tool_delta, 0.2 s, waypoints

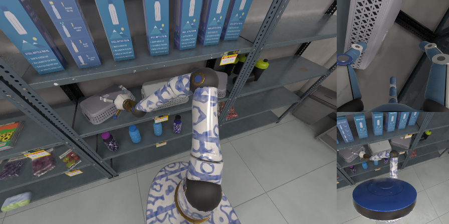R -321 520 568, -73 25 64, -18 -97 18, 126, tips 0 -71 147, 62 35 147, -62 35 147. Base. Camera 1061, 0 75 66, 100 0 0

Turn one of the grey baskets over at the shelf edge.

R499455505500500500501t500500500i500501500m500501500
